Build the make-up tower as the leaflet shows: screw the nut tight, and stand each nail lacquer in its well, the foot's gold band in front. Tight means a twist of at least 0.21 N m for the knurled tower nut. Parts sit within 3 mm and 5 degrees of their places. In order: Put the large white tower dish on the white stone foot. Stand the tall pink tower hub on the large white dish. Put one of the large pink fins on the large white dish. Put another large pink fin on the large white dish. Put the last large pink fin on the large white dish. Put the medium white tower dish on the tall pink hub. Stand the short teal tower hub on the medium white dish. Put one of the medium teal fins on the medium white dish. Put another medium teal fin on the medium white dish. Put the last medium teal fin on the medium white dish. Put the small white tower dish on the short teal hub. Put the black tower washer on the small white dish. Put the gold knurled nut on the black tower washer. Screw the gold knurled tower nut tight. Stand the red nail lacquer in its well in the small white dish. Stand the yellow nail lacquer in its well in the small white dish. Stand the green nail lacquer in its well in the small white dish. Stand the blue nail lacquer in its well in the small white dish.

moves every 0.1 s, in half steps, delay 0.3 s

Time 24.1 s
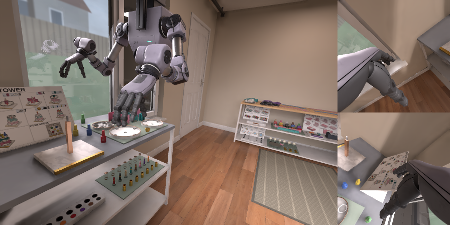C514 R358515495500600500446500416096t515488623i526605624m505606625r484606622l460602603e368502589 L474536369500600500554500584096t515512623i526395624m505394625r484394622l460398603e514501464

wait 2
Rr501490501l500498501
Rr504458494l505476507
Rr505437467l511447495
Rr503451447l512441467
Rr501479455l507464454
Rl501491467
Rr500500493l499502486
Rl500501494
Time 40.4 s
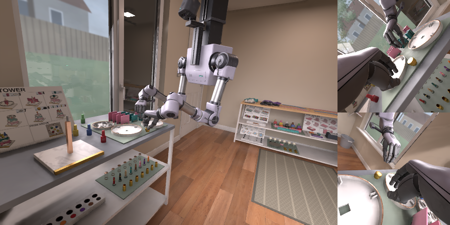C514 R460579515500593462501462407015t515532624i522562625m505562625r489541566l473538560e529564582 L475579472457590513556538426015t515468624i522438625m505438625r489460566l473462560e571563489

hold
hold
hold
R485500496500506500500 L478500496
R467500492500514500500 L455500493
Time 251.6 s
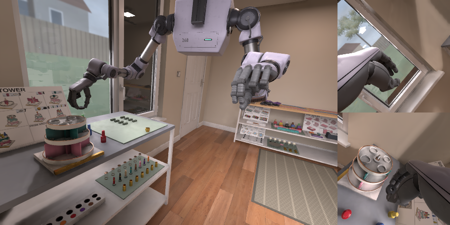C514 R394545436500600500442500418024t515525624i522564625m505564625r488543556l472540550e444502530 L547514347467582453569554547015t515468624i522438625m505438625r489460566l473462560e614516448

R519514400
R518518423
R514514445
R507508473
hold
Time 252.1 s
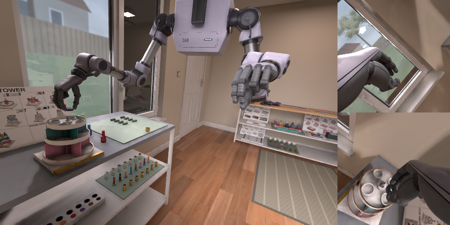C514 R397544411501600500446500416024t515525624i522564625m505564625r488543556l472540550e454512498 L548514347467582453569554547015t515468624i522438625m505438625r489460566l473462560e613516448

R500502500
Ri499492498m500494498
hold
R498506501
R497512502
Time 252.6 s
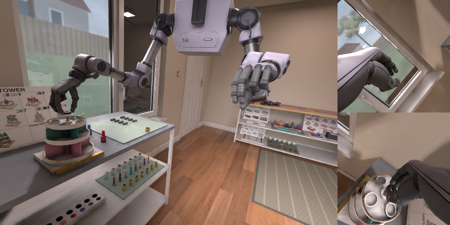C514 R398545407500600500446500416024t515525624i522564625m505564625r488543556l472540550e456512493 L547514347467582453569554547015t515468624i522438625m505438625r489460566l473462560e614516448

R497514502
R498512501
R500510500
R500512500499500498500
R500516500
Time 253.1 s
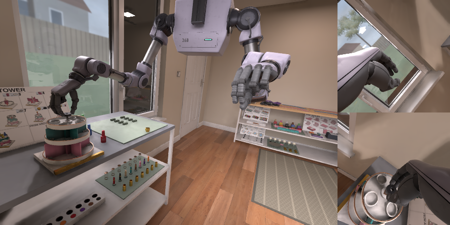C514 R398548407500600500446500416024t514525624i522564625m505564625r488543556l472540550e456513494 L547514347467582453569554547015t515468624i522438625m505438625r489460566l473462560e614516448

R500520500
R502522499
R500520500
hold
hold
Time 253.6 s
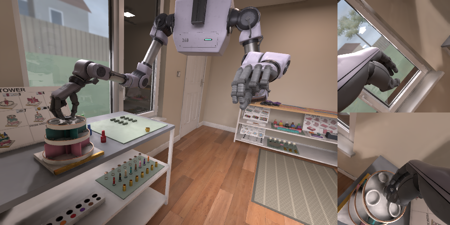C514 R398552407501600499446500416024t514525624i522564625m505564625r488543556l472540550e457513494 L547514347467582453569554547015t515468624i522438625m505438625r489460566l473462560e614516448

hold
Rt501510498i500494498m500496499
Rt500503499i500498499m500498499
Rt500499500i500501500m500501500
hold
Ri500501500m500501500
Rt500499500i500501500m500501500
Rt500497500i500503500m500503500
Rt500494500i501509500m500508500r500499503l500499503
Rt501495500m500508500r500498506l500499504
Rt501498500r500498506l500499505
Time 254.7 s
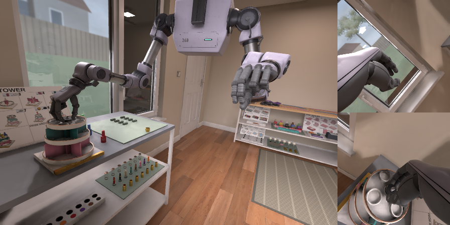C514 R398554407501600499446500416029t514522624i522566625m505566625r488543556l472540550e457513494 L547514347467582453569554547015t515468624i522438625m505438625r489460566l473462560e614516448

Rt500501500r500499506l500499505
Rl500499504
Rt500501500r500500503l500499503
hold
Rl500500501
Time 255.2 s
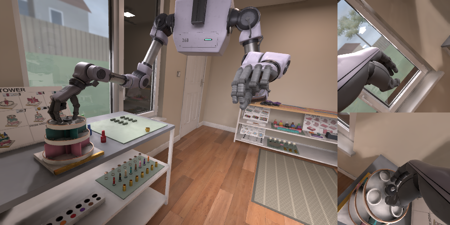C514 R398554407501600499446500416041t515518624i523575625m505574625r489540564l473538557e457513494 L547514347467582453569554547015t515468624i522438625m505438625r489460566l473462560e614516448

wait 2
R500478500
R501454502500498500500
R509430509500494500500
R519426523500488500500
R537458545500478500500
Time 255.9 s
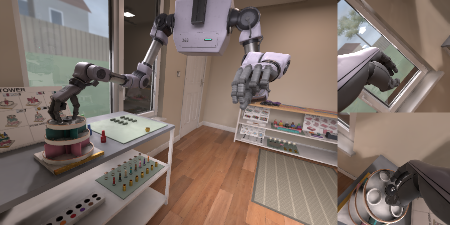C514 R398551407501600499446500416041t515519624i523575625m505574625r489540566l473538559e457513494 L548514347467582453569554547015t515468624i522438625m505438625r489460566l473462560e614516448

R552502561502468499500
R562530571502464499500
R562536571500462500500
R562538571500462500500
R562538571500462497500
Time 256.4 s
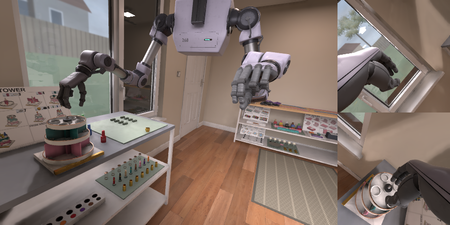C514 R407541417500600500462500408041t515519624i523575625m505575625r489540566l473538559e454512511 L547514347467582454569554547015t515468624i522438625m505438625r489460566l473462560e614516448

R563538573500462497500
R561538574499462498500m500501500
R562538571499462498500
R563540573502462499500
R562538571502462499500
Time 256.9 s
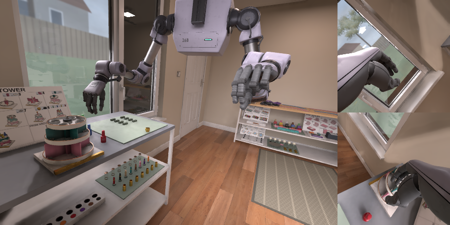C514 R422551435500600500494500400041t515519624i523575625m505575625r489540566l473538559e454505536 L547514347467582454569554547015t515468624i522438625m505438625r489460566l473462560e614516448

R563538573499462498500
R561538574499462498500
R561538574500462500500
R561538570502462499500
R563538573502462499500
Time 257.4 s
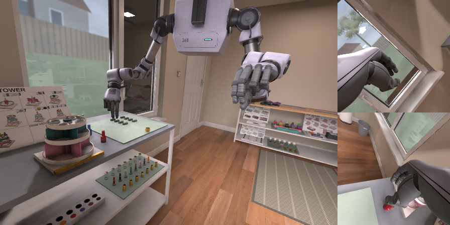C514 R438560454500600500527500404041t515519624i523575625m505575625r489540566l473538559e455496553 L547514347467582454569554547015t515468624i522438625m505438625r489460566l473462560e614516448

R563538573502462499500
R562536571500464500500
R562538571499462498500
R562536571502462499500
R561536570502464499500
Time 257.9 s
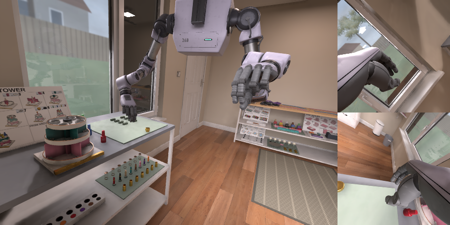C514 R454570472499600500558500418041t515519624i523575625m505575625r489540566l473538559e462491562 L547514347467582454569554547015t515468624i522438625m505438625r489460566l473462560e614516448

R557534565502466499500
R546528553502472499500
R534520540500478500500
R517510520
hold
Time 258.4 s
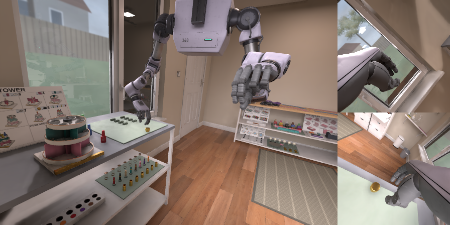C514 R470579490500600500580500441041t515519624i523575625m505575625r489540566l473538559e474490567 L547514347467582453569554547015t515468624i522438625m505438625r489460566l473462560e614516448

R500500500502500499500
hold
hold
R500514497
R502528496
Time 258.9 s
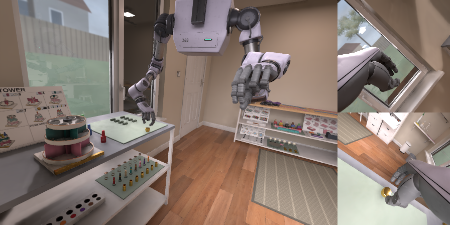C514 R473581493500600500584500446041t515519624i523575625m505575625r489540566l473538559e476490567 L547514347467582453569554547015t515468624i522438625m505438625r489460566l473462560e614516448

R502536496
R502532499
R499530498
R502526499
R500516500
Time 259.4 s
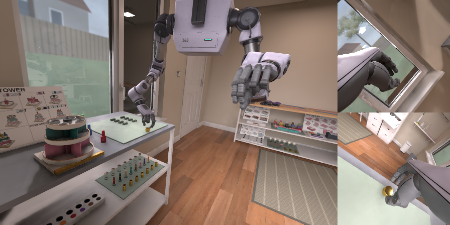C514 R473586493500600500584500446041t515519624i523575625m505575625r489540566l473538559e480495564 L548514347467582453569554547015t515468624i522438625m505438625r489460566l473462560e614516448

hold
hold
Rt500502500i500499500m500499500
Rt500505500i500495500m500496500
Rt500505500
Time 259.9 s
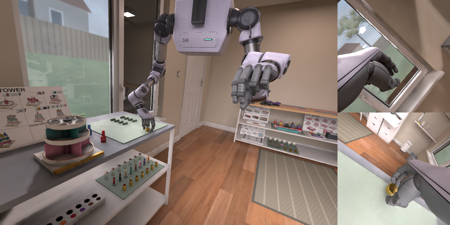C514 R473591493500600500584500446041t515519624i523575625m505575625r489540566l473538559e481497562 L547514347467582453569554547015t515468624i522438625m505438625r489460566l473462560e614516448

Rt500505500i500495500m500496500
Rt500504500i500495500m500496500
Rt500504500i500495500m500496500
Rt500505500i500495500m500496500
Rt500499500i500500499m500496500
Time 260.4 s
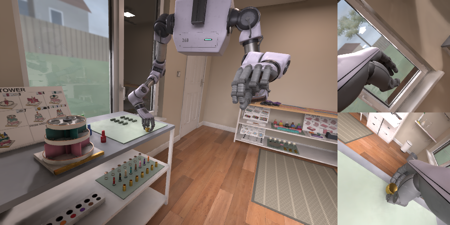C514 R473590493500600500584500446030t515524625i522569625m505571625r489540566l473538559e481497562 L547514347467582453569554547015t515468624i522438625m505438625r489460566l473462560e614516448

Rt500499500i500501500m500496501
Rm500498500
R500498500t501510498i500496500m500499499
R500484500t501516496i499492498m500496497r500500497l500500497
R500466500t501511498i500495499m500498499
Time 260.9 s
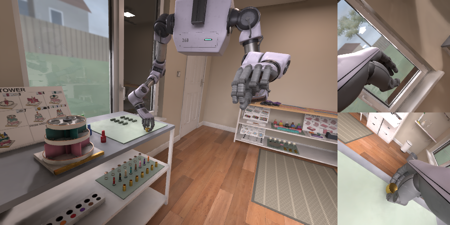C514 R473590493500600500584500446027t515525625i522567625m505565626r489540566l473538559e481497562 L547514347467582453569554547015t515468624i522438625m505438625r489460566l473462560e614516448

R500458500t501510497i500494498m500496498r500500497
R500462500t501512497i499493498m500495498r500500497l500500498
R500476500t501513497m500494498l500500498
Rr500500497l500500498
Rr500501497l500501498
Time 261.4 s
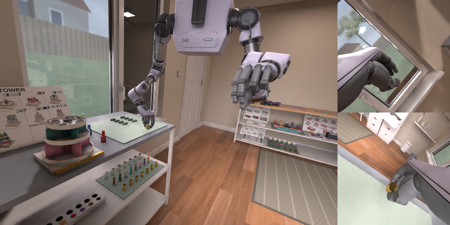C514 R473584493500600500584500446023t515528624i522567625m505566625r489540562l473538556e478492566 L547514347467582454569554547015t515468624i522438625m505438625r489460566l473462560e614516448

Rl500501498
R498498497r500501498l500501498
R485492483
R469482468500498500500r500501498l500501498
R451470449500496500500
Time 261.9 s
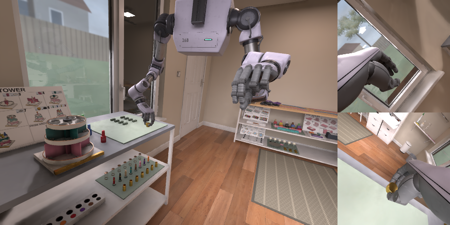C514 R473582493500600500584500446023t514528624i522566625m505565625r488541558l473539553e477492566 L547514347467582453569554547015t515468624i522438625m505438625r489460566l473462560e614516448

R440462438500496500500
R435460428500496500500
R434458427500494500500
R431458426
R431458426500496500500
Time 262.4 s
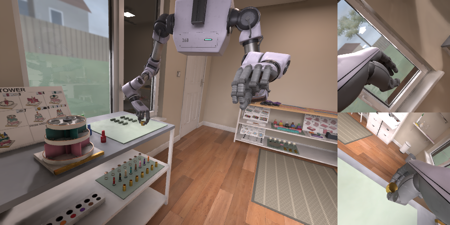C514 R463575482500600500586500448023t514528624i522566625m505565625r488542556l472540551e463494559 L547514347467582453569554547015t515468624i522438625m505438625r489460566l473462560e614516448

R431458426500496500500
R430458425498494501500
R431458426500494503500
R431458426501494502500
R434458427t502514496i499492498r500501500
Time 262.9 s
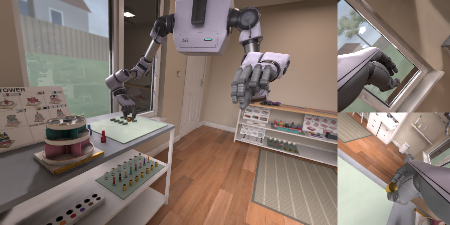C514 R445564463500600500588500452023t514528624i522566625m505565625r488542556l472540551e448498543 L547514347467582453569554547015t515468624i522438625m505438625r489460566l473462560e614516448

R433458428500496500500t502513497
R431458426498494501500
R431458426
R433458425501496502500t502514496
R434458427501496502500t502516496i499491498m500494498
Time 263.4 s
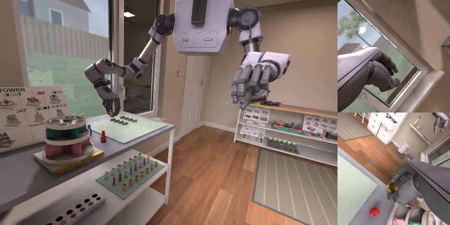C514 R427554444500600500590500456023t515528624i522566625m505565625r488543556l472540551e440502520 L547514347467582453569554547015t515468624i522438625m505438625r489460566l473462560e614516448

R433460425501494502500t502517495i499490498m500493498
R433466425t502518494i499489497m500492497
R436484423
R444500422500498503500
R459510436
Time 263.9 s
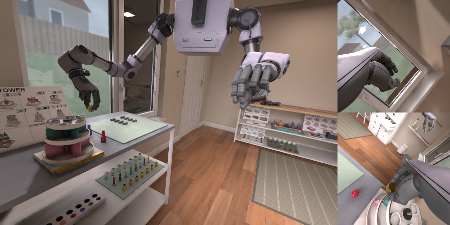C514 R410543425500600500592500460022t515528624i522566626m505565625r488543556l472540551e435499490 L547514347467582453569554548015t515468624i522438625m505438625r489460566l473462560e613516448

R471512454
R484510477
hold
Rt502515496i499491497m500494498l500501500
Rt502512497i499492498m500495498
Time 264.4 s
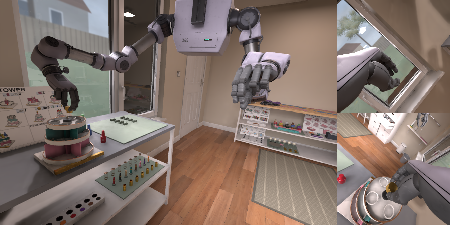C514 R398543409500600500592500461022t515528624i522566626m505565625r488543556l472540551e434489467 L547514347467582453569554547015t515468624i522438625m505438625r489460566l473462560e614516448

R500502500
R500508497499500498500
R503512498499498498500
R503512498
R502512499
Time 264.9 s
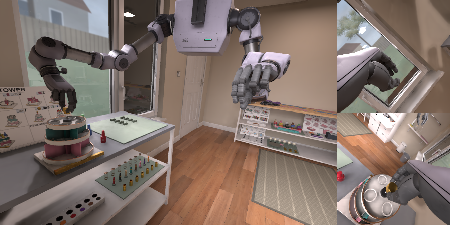C514 R398544408499600500592501461023t515528624i522566626m505565625r488543556l472541551e434489467 L547514347467582453569554547015t515468624i522438625m505438625r489460566l473462560e614516448

R499512498
R497510500
R500512500t500514497
R501510502t500513497m500496499
R502506499
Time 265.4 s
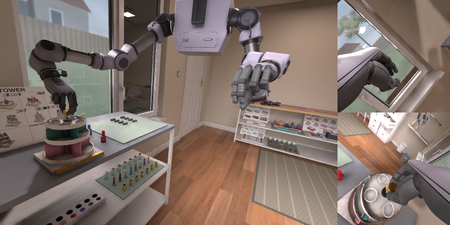C514 R398547408499600500592501462023t515528624i522566626m505565624r488543556l472541551e434488466 L547514347467582453569554547015t515468624i522438625m505438625r489460566l473462560e614516448

Rt502516495m500495498
Rt502518495i499491498m500494498
Rt502519494i499491497
R503504500499502498500t502518495
R503504500499512498500t502516495i499492497m500495498
R501504502500528500500t502515496m500496498
R501504502500566500500i499492498
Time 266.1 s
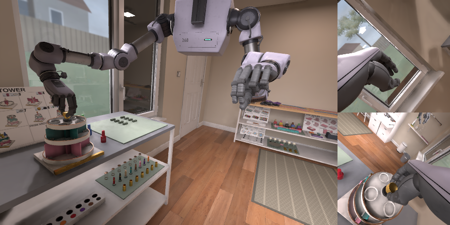C514 R398548408499600500592501462022t514528624i522565625m505564624r488543556l472541551e434488465 L547514347467582453569554547015t515468624i522438625m505438625r489460566l473462560e614516448

R503504500500602500500t503517495m500495498
R503502500500620500500t503519494i499490497m500494498
R504502499499626498500
R504502499497626500500t503519495
R504502499497624500500
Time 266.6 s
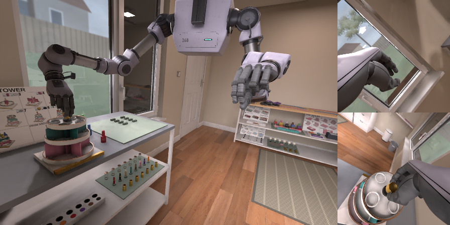C514 R398548408499600501560501420022t514528624i522566625m505564624r488543556l472541551e437500486 L547514347467582454569554547015t515468624i522438625m505438625r489460566l473462560e614516448

R503502498497628500500
R503502498498626501500
R502502496498628501500
R502502496500624503500t505518495i499491498m500495499
R502502496501626502500
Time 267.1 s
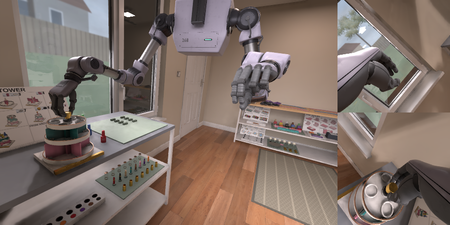C514 R398548408501600501455501410022t513528624i522565625m505564624r488543556l472541551e456513494 L547514347467582454569554548015t515468624i522438625m505438625r489460566l473462560e614516448

R502500496501626502500t505517495i499492498m500496498
R501500494501624502500t505516496m500496498
R499502496501626502500t504515496i499493498m500497499
R499500496501626502500
R498500497501622502500t503511497i500495499m500497499
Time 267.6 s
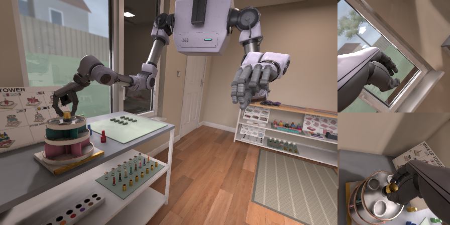C514 R398548408501600500400501499022t514528624i522565625m505564624r488543556l472541551e469511472 L547514347467582453569554548015t515468624i522438625m505438625r489460566l473462560e614516448

R500500500503590500500t501503500i500498500m500498500
R500498500503550500500t500499500i500501500m500499499
R500500500502512499500t500499500m500499499
R500500500500480500500t500499500i500501500m500500499
R500502500500436500500t500499500i500501500
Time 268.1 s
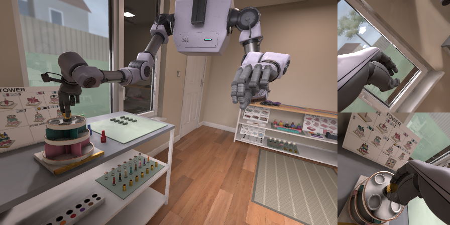C514 R398548408500600500440500580024t514527625i522566625m505566625r488543556l472541551e462497452 L547514347467582453569555547015t515468624i522438625m505438625r489460566l473462560e614516448

R502502499500398500500t500497500i500503500m500502500
R503502500500380500500t500496500i500504500m500503500
R501500502498378501500i500502500m500504500
R500498500498374501500m500501500
R501498502498374501500i500501500r500498504l500498504
